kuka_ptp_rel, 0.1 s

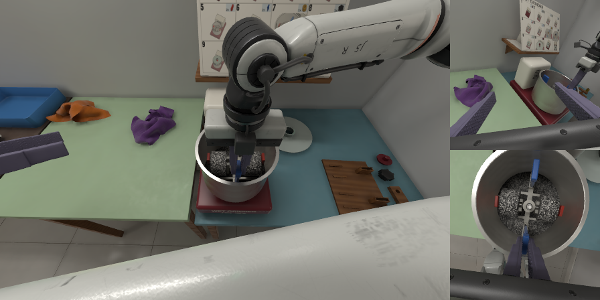R joints 103 30 -93 124 -78 86 104, 320 -81 246, -2 0 -100, -19 -98 0, 12. L joints -19 49 43 125 -65 73 -16, 388 276 345, 51 -79 -34, -66 -62 42, 128. Torso joints 375. Base. Camera 141 -13 593, 56 -11 -82, -19 -98 0

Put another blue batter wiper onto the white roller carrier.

R: PTP_REL {A1 -0.21, A2 0.08, A3 -0.20, A4 0.13, A5 -0.34, A6 -0.15, A7 0.01}
R: GRIP(0.0)
